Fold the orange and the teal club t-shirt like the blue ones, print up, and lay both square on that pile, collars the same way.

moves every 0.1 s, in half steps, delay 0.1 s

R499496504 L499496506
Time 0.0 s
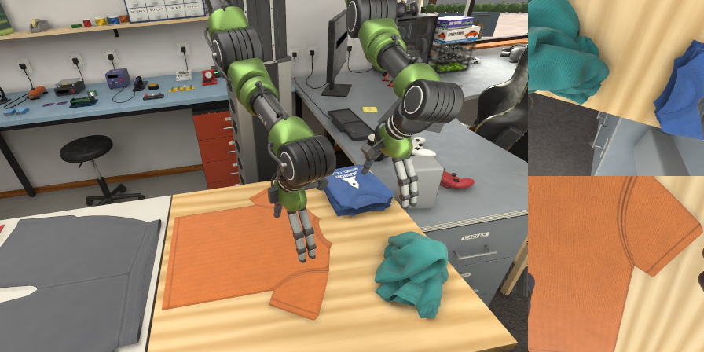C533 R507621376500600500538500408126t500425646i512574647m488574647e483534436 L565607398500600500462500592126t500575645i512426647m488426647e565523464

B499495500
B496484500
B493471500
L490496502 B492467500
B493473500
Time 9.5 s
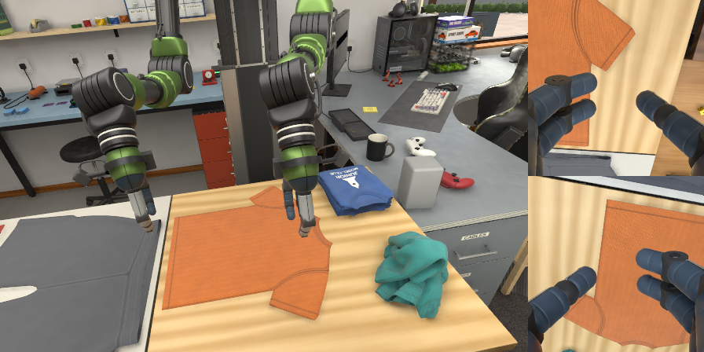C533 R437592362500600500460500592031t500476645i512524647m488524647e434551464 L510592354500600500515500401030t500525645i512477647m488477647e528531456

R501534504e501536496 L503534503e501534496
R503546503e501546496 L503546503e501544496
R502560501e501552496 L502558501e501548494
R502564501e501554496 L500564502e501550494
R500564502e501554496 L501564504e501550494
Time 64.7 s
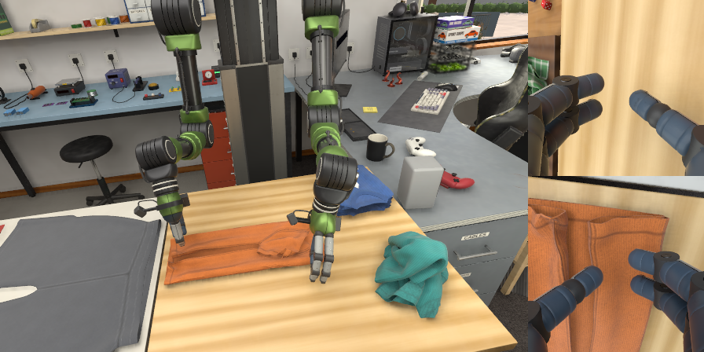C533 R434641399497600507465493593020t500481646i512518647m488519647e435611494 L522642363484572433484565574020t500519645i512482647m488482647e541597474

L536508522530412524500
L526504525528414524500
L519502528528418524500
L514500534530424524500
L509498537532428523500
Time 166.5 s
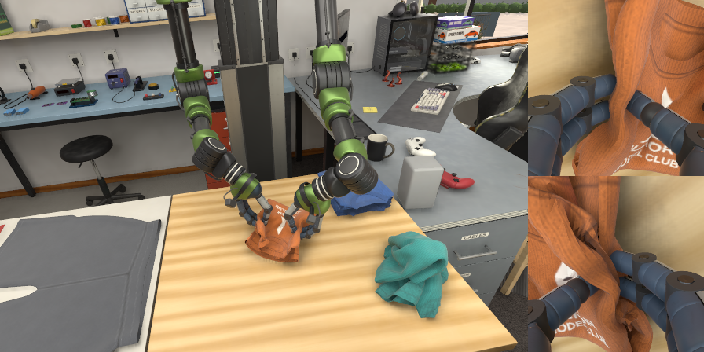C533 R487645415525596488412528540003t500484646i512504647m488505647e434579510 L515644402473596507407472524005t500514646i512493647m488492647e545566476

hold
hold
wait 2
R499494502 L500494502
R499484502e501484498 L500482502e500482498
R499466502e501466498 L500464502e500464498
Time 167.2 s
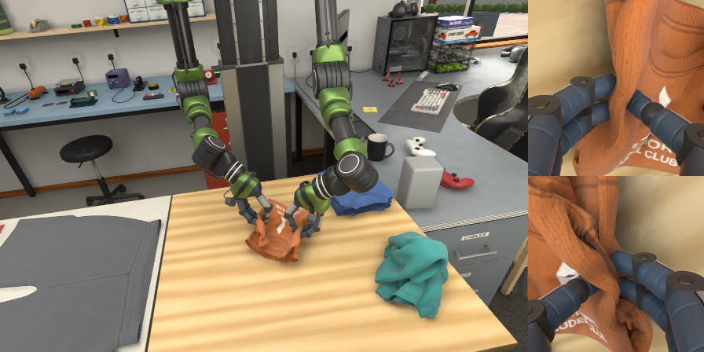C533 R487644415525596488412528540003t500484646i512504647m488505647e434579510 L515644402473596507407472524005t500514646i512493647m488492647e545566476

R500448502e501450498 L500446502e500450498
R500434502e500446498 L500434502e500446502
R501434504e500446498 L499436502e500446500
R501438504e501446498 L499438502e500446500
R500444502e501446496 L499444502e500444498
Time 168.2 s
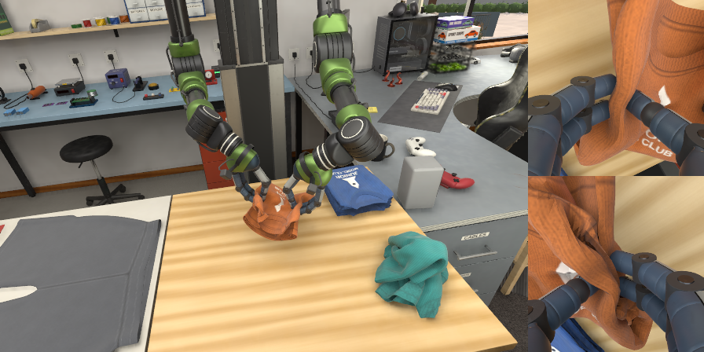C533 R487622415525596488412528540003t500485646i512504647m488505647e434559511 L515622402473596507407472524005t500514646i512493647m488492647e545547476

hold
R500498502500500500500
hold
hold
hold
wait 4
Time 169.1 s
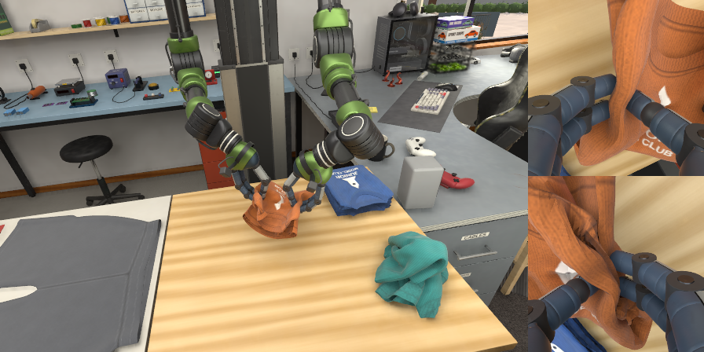C533 R487622415525596488412527540003t500485646i512504647m488505647e434556510 L515621402473596507407472524005t500514646i512493647m488492647e545544476

R505498503500498500500 L506498507500498500500
R510498506500496500500 L511498512500496500500
R515498511500494500500 L517498519500494498500
R518498514500494500500 L521498522500494498500
R520498516500492500500 L524498525500492498500
R523498517500492502500 L527498527500492500500
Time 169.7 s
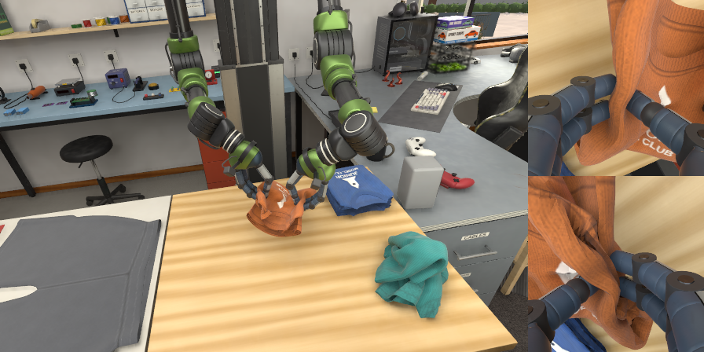C533 R489622416525596489411527537003t500485646i512504647m488505647e434556510 L518621404474596506406473522005t500514646i512493647m488492647e546546479

R526498516500490502500 L529500528500490500500
R529498518500490502500 L533500529500490500500
R531500519500488500500 L536500531500488498500
R532500521500488500500 L537500535500488498500
R534500523500488500500 L539498536500488498500
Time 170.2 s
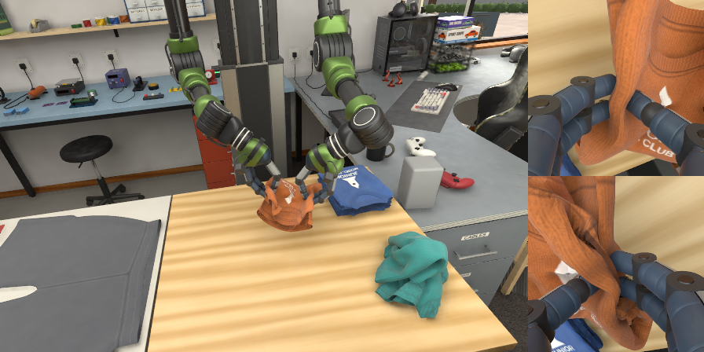C533 R495622420525597491408526531003t500485646i512504647m488505647e434556510 L524621410474596504405474515005t500514646i512493647m488492647e548549487

R536498524500486500500 L540498538500488498500
R538500524500486500500 L544500539500486498500
R539500526500486500500 L544502541500486498500
R541500525500486502500 L546500541500486498500
R541500527500486502500 L547500543502486500500
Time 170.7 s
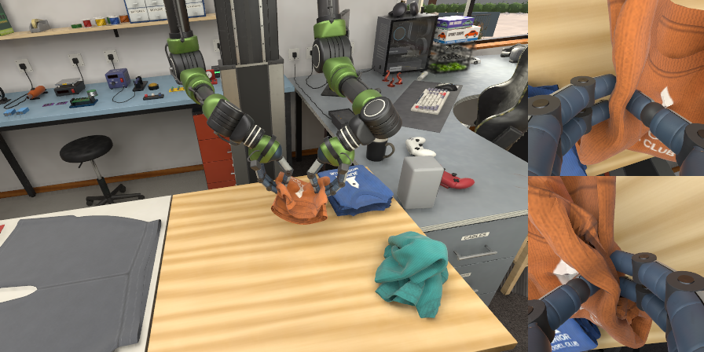C533 R503622424525597494406526522003t500485646i512504647m488505647e434556508 L533622417475597501403475506005t500514646i512493647m488492647e549553498

R543500527500486502500 L547500543502486500500
R543502527500486500500 L549500542501486498500
R545500526500486500500 L547500544500486498500
R548500528500484500500 L549502544500486498500
R548500528500484502500 L549502544500486498500
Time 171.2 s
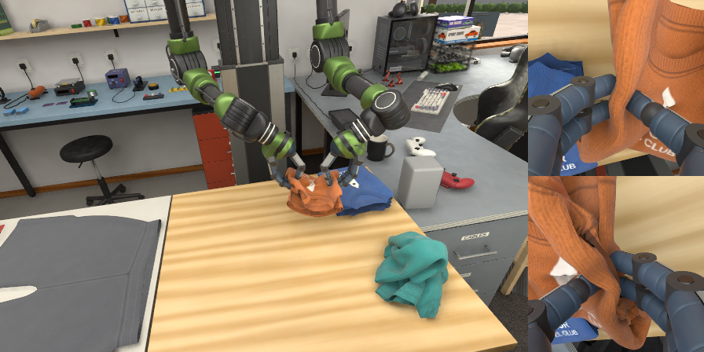C533 R512622429524597496404525513003t500485646i512504647m488505647e435556506 L543622426475597499403475496005t500514646i512493647m488492647e549555507

R548502530500486502500 L551502544500484498500
R550500529500486502500 L552500546501484498500
R552500531500486500500 L554500547501484498500
R554500531500484502500 L554500549501486498500
R555502532500484502500 L556502548501486496500
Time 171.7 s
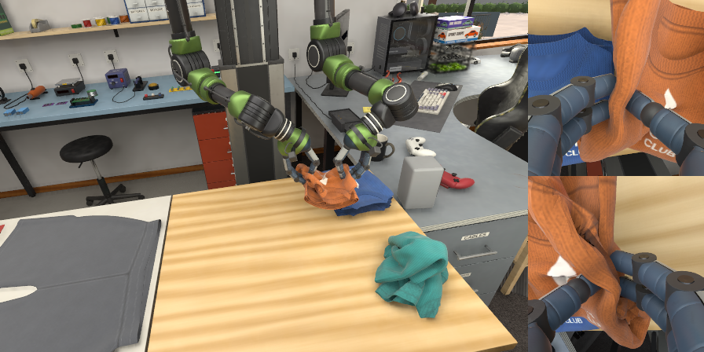C533 R522623435523597499403523502003t500485646i512504647m488505647e438556503 L554622434476597497404476486004t500514645i512493647m488492647e548556515

R557500532500484502500 L556502548499486496500
R557502532500484502500 L556502548501484496500
R554502531500486500500 L554502547501484498500
R552502529500486500500 L552502546501486498500
R550502528500488500500 L549502542500488498500
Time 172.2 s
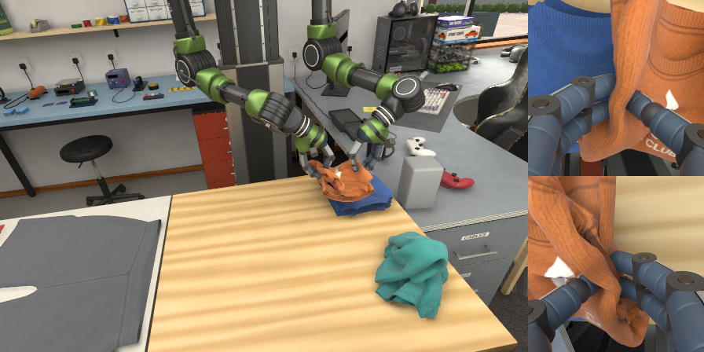C533 R534623442521598501403521492002t500485645i512504647m488505647e443556498 L566623444479598495406478476004t500514645i512493647m488492647e546556521

R547502526500488502500 L546502539500488498500
R542504523500490502500 L541504536501490498500
R538504522500490500500 L536504533501490498500
R531504519500492500500 L529504528501492498500
R524502517500494500500 L524504523
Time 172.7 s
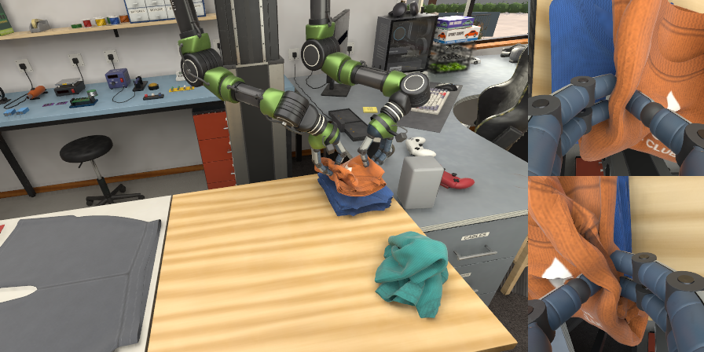C533 R543625446520598503403520484002t500485645i512504647m488505647e449555495 L575624451480598493408479468004t500514645i512493647m488492647e545556523

R517504512500496500500 L519504518500496498500
R513506511500496500500 L516506515500496500500
R512508507 L511506512
R510508508 L509508510502496500500
R508510508500498500500 L509510510
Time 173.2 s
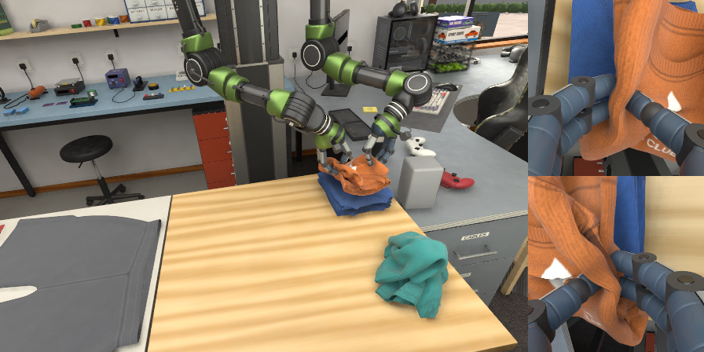C533 R547626448520598504404520481002t500485645i512504647m488505647e451554494 L579625454480598492408479466004t500514645i512493647m488492647e544556523

R506510507 L508512508
R506512507 L506512507
R503512505 L503510505
R503510503500498498500 L501510506
R500510502 L501508504498498500500
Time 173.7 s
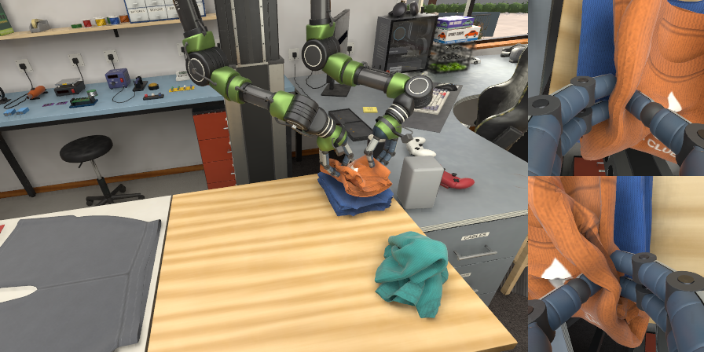C533 R549628450520598504404520481002t500485645i512504647m488505647e453554493 L580628456481598493409479465004t500514645i512493647m488492647e545556522

R500508502 L499508504
R499506502500500500500 L499506502
hold
hold
hold
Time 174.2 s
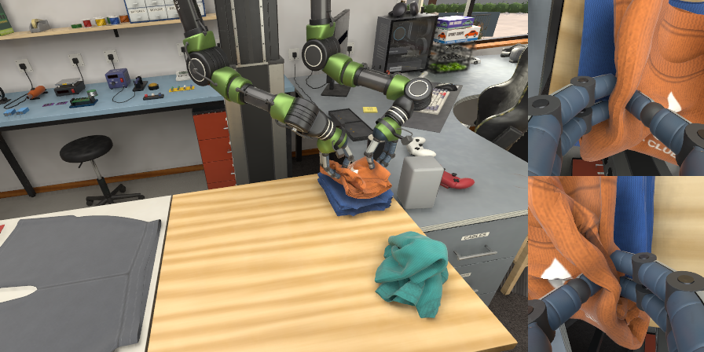C533 R549630450520598504404520480002t500485645i512504647m488505647e454554493 L581630456480598492409479464004t500514645i512493647m488492647e545556522

hold
hold
L496498501
R496498501
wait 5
R499502502 L499502502
R499506502 L499506502
R498510500 L499512502501500498500
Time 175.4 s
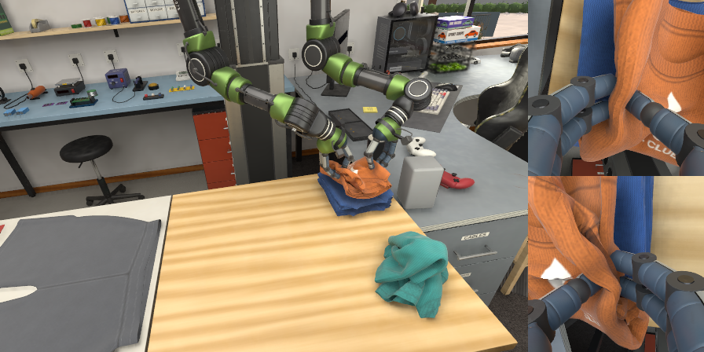C533 R549630450520598504404520480002t500485645i512504647m488505647e454554493 L580630456480598492409479464004t500514645i512493647m488492647e545556522

R498514500499500502500 L498516500
R496518501 L496520501
R496522501499498502500 L496522501500500498500
R496526501 L499524502
R496526501 L499524502501498496500
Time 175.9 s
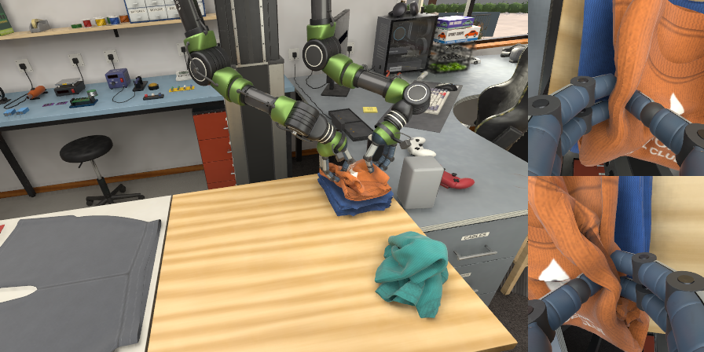C533 R549633450519598504404519480002t500485645i512504647m488505647e455553492 L580633456481598493409480464004t500514645i512493647m488492647e546556522

R496526501500500502500 L499524502
R498524500 L498524500
R498522500499500502500 L498522500
R498520500 L498520500500500498500
R496518501499500502500 L498518500
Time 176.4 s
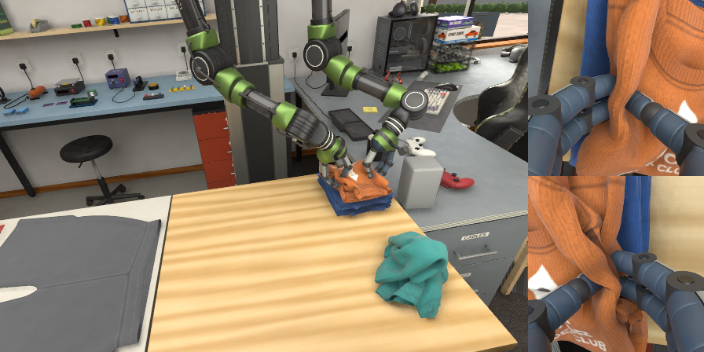C533 R548639449518598504404518480002t500485645i512504647m488505647e457552490 L580639456483598493409482463004t500514645i512493647m488492647e546556521

R498514500 L498514500
hold
R498508500
hold
hold
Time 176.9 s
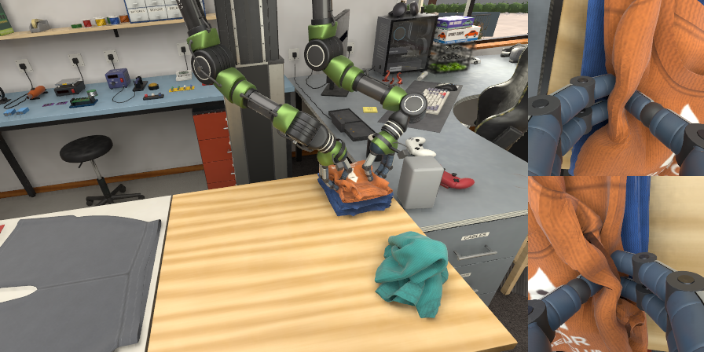C533 R548641449517598503404517480002t500485645i512504647m488505647e459552489 L580641456484598493409482464004t500514645i512493647m488492647e547556520

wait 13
R494506501499500504500m500488494 L499502504503500497500t500484493m500513494
R492506502499500506500t500509496i500496496m500496497 L501502504503500495500t500490496i500506496m500506496
R490506500498498509500t500498499i500510499m500509499 L503502503504500493500t500501499i500494499m500495499
R490504500498498509500t500491500i500518499m500517500 L505502503504500491500t500508500i500487499m500488499
R488504501498500509500t500490501i500518500m500517500 L505500503504500491500t500509501i500487500m500488500
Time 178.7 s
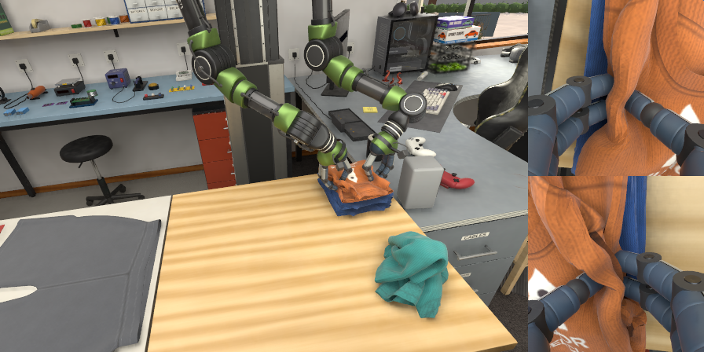C533 R548641449514599503403515479008t500484644i512508646m488509646e459552489 L581641456486599494408485463008t500515645i512489647m488489647e547556521

R488502501498500509500t500491501m500515500 L505498503502500491500t500509501i500489500m500490500
R488500501498500509500t500492501i500505500m500506500 L505496503503500493500i500496500m500496500
R487498499498500509500t500494501m500501500 L505496503503498493500t500505501
R485498499498500509500 L505496503503498493500m500501500
R485498499498500509500t500497501 L505496503503500493500i500501500
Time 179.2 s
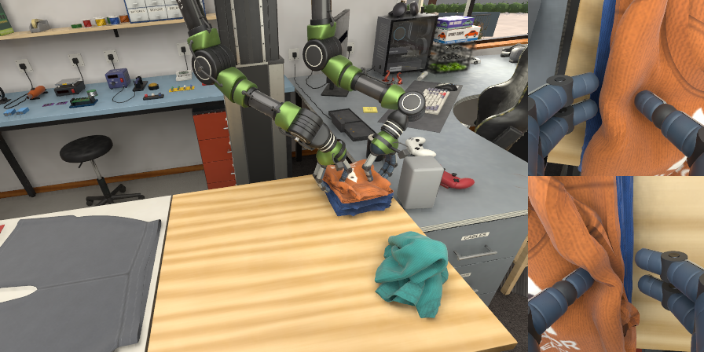C533 R546641448509600502403509479033t500474645i512523646m488524646e459552489 L583641456492600496408491463028t500524646i512478647m488478646e546556521

Rt500499501 L503498503503500493500
Rt500501501
Rt500503500 Lt500499500
Rt500505500 Lt500498499
Rt500506499 Lt500497499
Rt500506499 Lt500496499
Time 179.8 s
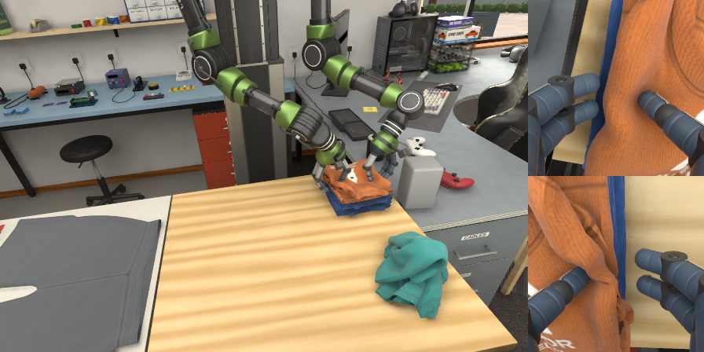C533 R544640448506600501402506479035t500472646i512523646m488524646e459552490 L583640457495600498407494462029t500525646i512479647m488479646e545556522

Rt500506499
Rt500506499 Lt500497500
Lt500497500
Rt500505499 Lt500497500
Rt500505499 Lt500497500
hold
Lt500497499
hold
Lt500497499
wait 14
R496498501499500504500
R498494499499500506500
R499492496498500509500
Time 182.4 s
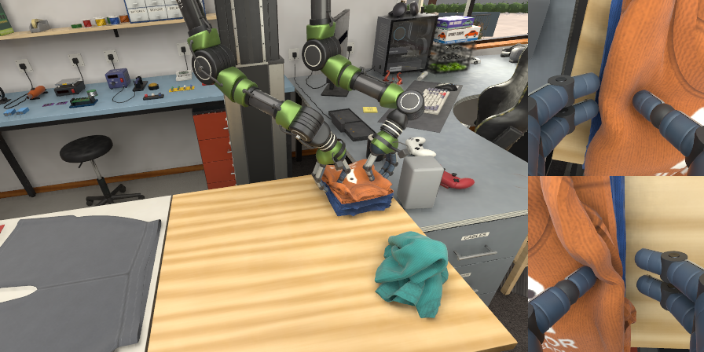C533 R545640448505600501402505479030t500476646i512523646m488524646e459552490 L583641457495600498407494462026t500522645i512479647m488479646e545556522

R499492494498500509500t500504499
R498494492498500509500
R498494490498500509500
R493496489498500511500t500502499
R489496488498500511500
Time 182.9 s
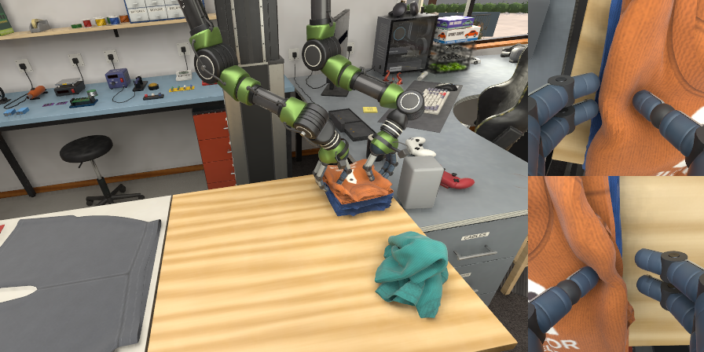C533 R545639446499600500402499479029t500477645i512523646m488524646e461551488 L583641456495600498407494462026t500522645i512479647m488479646e545556522

R483498488498500511500t500501499
R478498487498500509500
R476498487 Lt500498499
R476498487
R475500489499500502500
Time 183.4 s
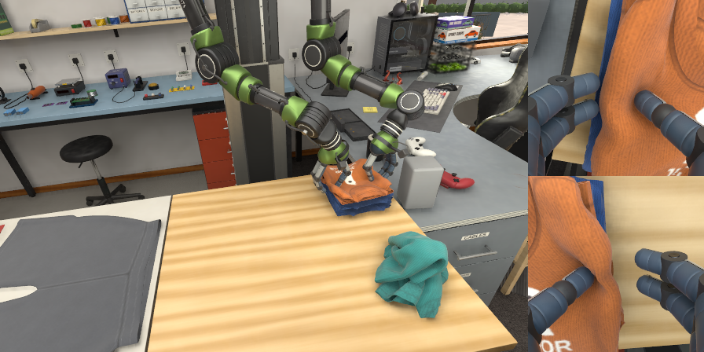C533 R542638444494600499403494479033t500474645i512523646m488524646e462551487 L583641457495600498407494462027t500524646i512479647m488479646e545556522

R477500489t500506499 Lt500495499
R477500489t500508499
R477498491t500509499 Lt500493499
R475498491t500511498 Lt500492498
R474498494t500513498 Lt500490498
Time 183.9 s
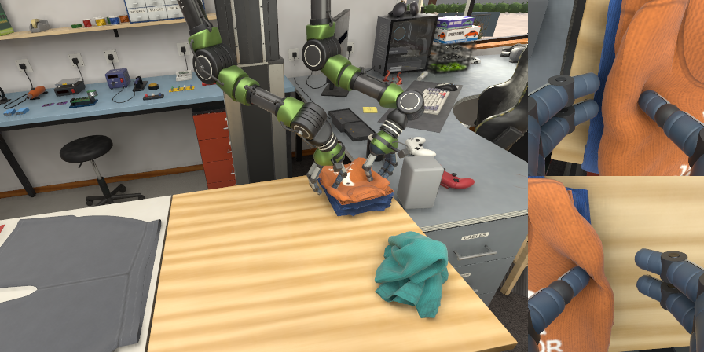C533 R538638441493600498403493479037t500470647i512523646m488524646e460551487 L583640456494600498407494463031t500527647i512479647m488479646e545556522

R474492494500500500500t500514497 Lt500489497
R472486496500500498500t500516496 Lt500487497
R474474496501500496500t500513496 Lt500488497
R475464498501500494500t500513496
R474456496503502493500 Lt500487496
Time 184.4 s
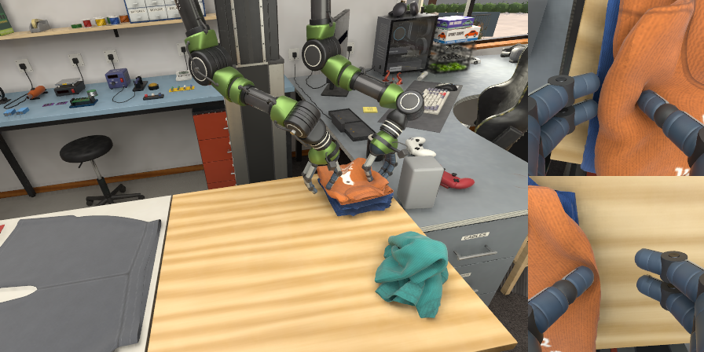C533 R535635440495600499403495478033t500473646i512523646m488524646e456552489 L583641456494600498407494463029t500526646i512479647m488479646e545556522

R475454498502502491500t500514496 Lt500486496
R481466496t500516496 L504500501500500498500t500485496
Rt500517495 Lt500483495
Rt500519494 Lt500482495
R489496498t500520494 Lt500481494
